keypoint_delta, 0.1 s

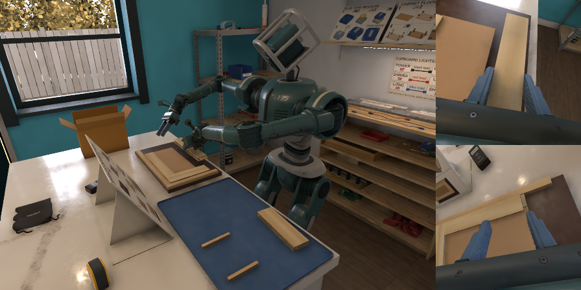R -307 497 1301, -50 67 -54, -51 27 81, 54. L -161 552 1254, -41 63 66, 85 -1 53, 44. Base. Camera 626, -1 40 92, 100 3 0

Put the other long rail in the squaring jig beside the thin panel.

R500500500 L499521499490501493507499503 B500500500
